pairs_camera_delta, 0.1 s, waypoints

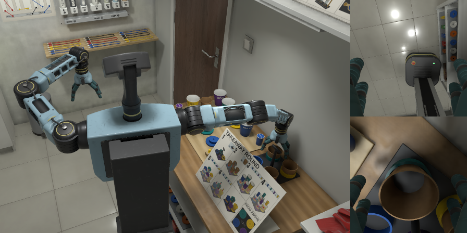R 529 180 1669, -1 79 61, 88 30 -37, 110, tips 19 -63 131, 19 63 131, -19 62 131, -19 -63 131. L -442 -106 1567, -2 79 61, 97 -13 19, 112, tips 19 66 131, 19 -66 131, -19 -66 131, -19 66 131. Base. Camera 1207, 2 -79 -61

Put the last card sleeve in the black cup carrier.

R: position x=-10 y=-28 z=-10 rotation rx=-0.3 ry=+0.6 rz=+0.3 grip=-1 thumb thumb_x=+0 thumb_y=+0 thumb_z=+1 index index_x=+0 index_y=+0 index_z=+0 middle middle_x=+0 middle_y=+0 middle_z=+0 ring ring_x=+0 ring_y=+0 ring_z=+0 | L: position x=+0 y=+0 z=+0 rotation rx=+0.1 ry=+0.0 rz=+0.0 | base forward=+0 left=+0 turn_left=+0.0
